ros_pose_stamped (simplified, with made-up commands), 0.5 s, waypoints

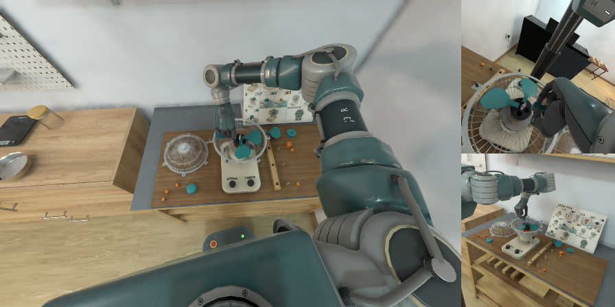R 483 -119 216, -3 -20 -98, -98 19 0, 1, tips 18 34 106, 19 56 109, 7 45 63, -10 43 56, -22 42 51. Base. Head -14 60. Camera 120 -18 723, 48 -11 -87, -23 -97 0
pose: {position: {x: 0.4834, y: -0.1186, z: 0.2156}, orientation: {x: 0.634, y: -0.767, z: 0.065, w: 0.076}}
gripper: {position: 0.0012}
thumb: {thumb_x: 0.0177, thumb_y: 0.0341, thumb_z: 0.1063}
index: {index_x: 0.0190, index_y: 0.0560, index_z: 0.1086}
middle: {middle_x: 0.0067, middle_y: 0.0446, middle_z: 0.0629}
ring: {ring_x: -0.0105, ring_y: 0.0425, ring_z: 0.0562}
little: {little_x: -0.0219, little_y: 0.0420, little_z: 0.0511}
base: {forward: 0.0000, left: 0.0000, turn_left: 0.000}
head: {pan: -0.236, tilt: 1.052}

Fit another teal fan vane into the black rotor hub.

pose: {position: {x: 0.4836, y: -0.1191, z: 0.2026}, orientation: {x: 0.632, y: -0.768, z: 0.067, w: 0.073}}
gripper: {position: 0.0000}
thumb: {thumb_x: 0.0186, thumb_y: 0.0412, thumb_z: 0.1031}
index: {index_x: 0.0200, index_y: 0.0476, index_z: 0.1040}
middle: {middle_x: 0.0067, middle_y: 0.0446, middle_z: 0.0628}
ring: {ring_x: -0.0102, ring_y: 0.0424, ring_z: 0.0562}
little: {little_x: -0.0214, little_y: 0.0413, little_z: 0.0513}
